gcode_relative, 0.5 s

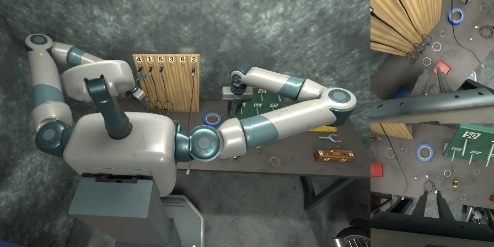R 404 -388 307, 0 0 -100, 0 -100 0, 30. L 485 78 263, 17 -17 -97, -66 -75 1, 30. Base. Camera -282 -230 1131, 60 7 -80, 6 -100 -5

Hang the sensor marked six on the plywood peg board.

T1 G91 G1 X-0.1 Y0.7 Z0.2
T2 G91 G1 X-23.7 Y55.1 Z-39.6 A-5.5 B-4.8 C-35.1 S30.2
